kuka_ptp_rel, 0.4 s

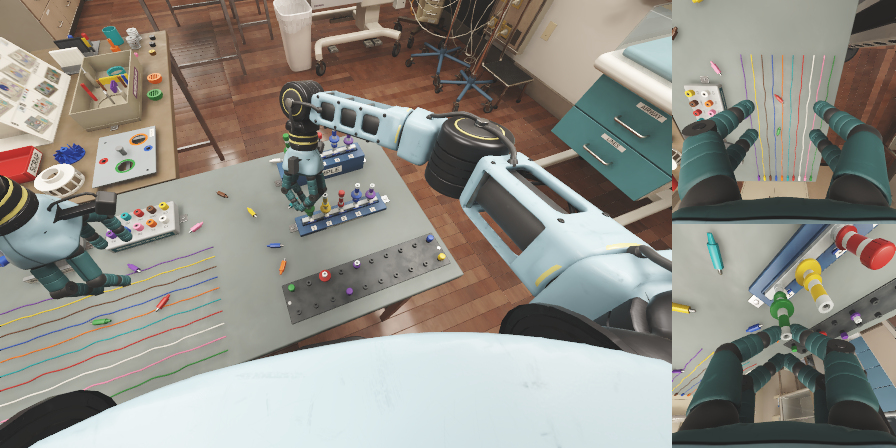R joints 76 6 -84 56 -80 95 -8, 464 7 119, -42 14 -90, -52 -85 11, 3, tips 18 -8 129, 19 12 132, -19 5 130, -19 -4 130. L joints 81 91 -67 139 -79 99 -121, 312 304 254, 0 -1 -100, -98 -19 0, 61, tips 18 38 131, 19 -39 131, -19 -38 131, -19 38 131. Torso joints 775. Base. Head -10 60. Camera 116 -10 608, 49 -9 -87, -17 -98 0

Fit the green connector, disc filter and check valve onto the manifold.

R: PTP_REL {A1 0.13, A2 -0.05, A3 0.06, A4 -0.26, A5 0.09, A6 0.20, A7 -0.16}
R: GRIP(0.0)
L: PTP_REL {A1 -0.02, A2 -0.29, A3 -0.02, A4 -0.29, A5 -0.06, A6 0.10, A7 0.00}
